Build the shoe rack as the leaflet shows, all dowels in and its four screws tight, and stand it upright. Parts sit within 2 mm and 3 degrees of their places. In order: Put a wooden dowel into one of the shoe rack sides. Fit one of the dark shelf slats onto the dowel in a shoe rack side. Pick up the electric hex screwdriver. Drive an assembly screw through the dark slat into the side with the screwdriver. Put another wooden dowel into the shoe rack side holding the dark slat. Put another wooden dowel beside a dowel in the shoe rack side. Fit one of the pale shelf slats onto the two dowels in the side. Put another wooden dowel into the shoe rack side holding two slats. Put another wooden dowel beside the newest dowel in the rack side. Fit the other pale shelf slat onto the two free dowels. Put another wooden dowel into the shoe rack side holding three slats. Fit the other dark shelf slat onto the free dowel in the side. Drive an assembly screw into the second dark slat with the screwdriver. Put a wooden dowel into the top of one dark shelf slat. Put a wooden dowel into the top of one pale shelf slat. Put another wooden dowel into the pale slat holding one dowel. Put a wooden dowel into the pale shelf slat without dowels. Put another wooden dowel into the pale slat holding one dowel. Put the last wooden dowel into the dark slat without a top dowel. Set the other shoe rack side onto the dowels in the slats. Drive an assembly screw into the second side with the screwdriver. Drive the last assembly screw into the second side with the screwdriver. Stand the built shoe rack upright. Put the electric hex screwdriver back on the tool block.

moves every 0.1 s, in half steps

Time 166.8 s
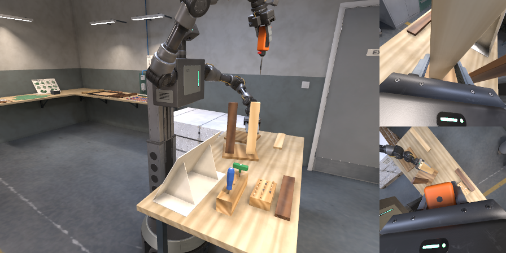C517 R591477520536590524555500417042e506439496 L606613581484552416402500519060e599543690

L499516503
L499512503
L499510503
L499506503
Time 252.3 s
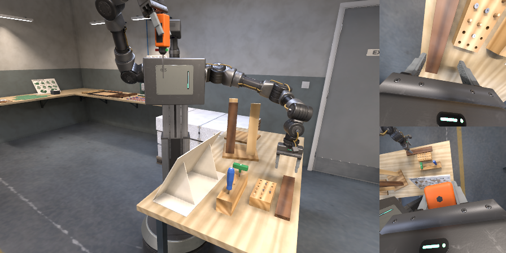C517 R479477455539590483460500408042e411439513 L622627482499600501410499544078e625540539

L510480472e492480471
L507488484499504498500e496486484
L503494492
hold
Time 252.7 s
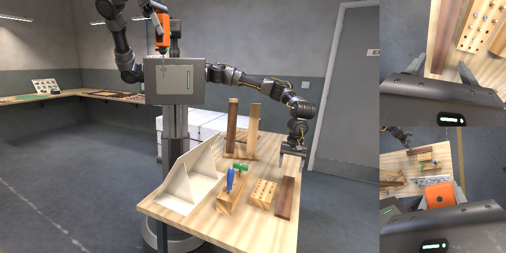C517 R479477455539590483460500408042e411439513 L624624478500600500412499548078e624537535

hold
hold
L501506502
L501516502
L501534502
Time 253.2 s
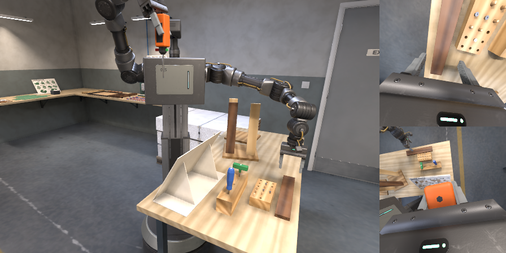C517 R479477455539590483460500408042e411439513 L624626478500600500412500548078e624537535

L500550500
L501568502
L502576499
L502576499
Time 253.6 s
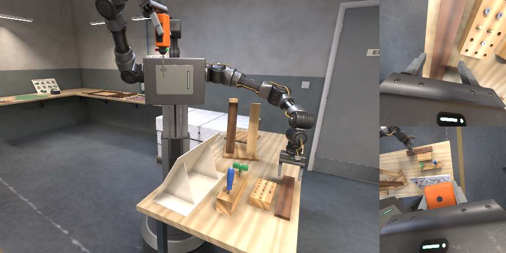C517 R479477455539590483460500408042e411439513 L624638478500600500412499548078e621543533

L501574502
L501568502
L501560502
L500542500
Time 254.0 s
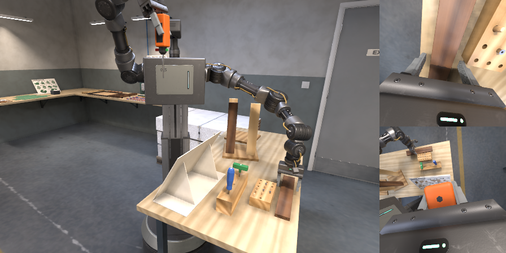C517 R479477455539590483460500408042e411439513 L625652478500600500412499548078e616551529

L500528500
L500518500
L500512500
L500506500
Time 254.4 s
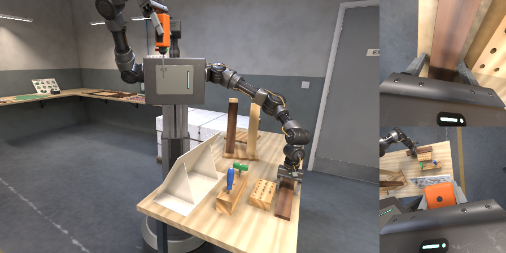C517 R479477455539590483460500408042e411439513 L625656478500600500412500548078e613554528

hold
hold
L498498501498498501460
L498498501500498500460
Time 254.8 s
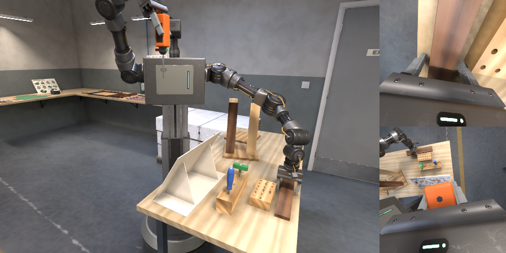C517 R479477455539590483460500408042e411439513 L625657478500600500412500547078e613554528

L500498500500500500460
L500500500500500500460
L500500500500500500490
L500500500500500500490
L500500500500500500490
hold
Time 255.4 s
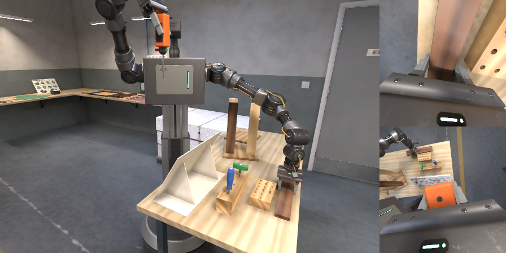C517 R479477455539590483460500408042e411439513 L625657478500600500412500547060e613554528

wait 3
L500492500
L500480500
L500460500
L502444506
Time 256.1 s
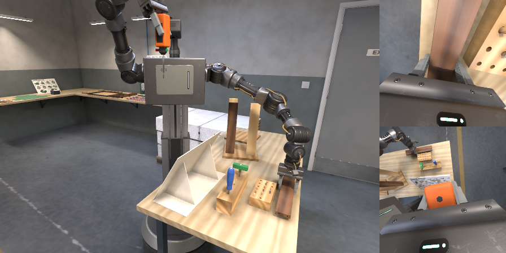C517 R479477454539590483460500408042e411439513 L625652478500600500412500547060e615552529

L515436522498494501500
L535434542500488500500
L553434560500482500500
L561436570500480500500
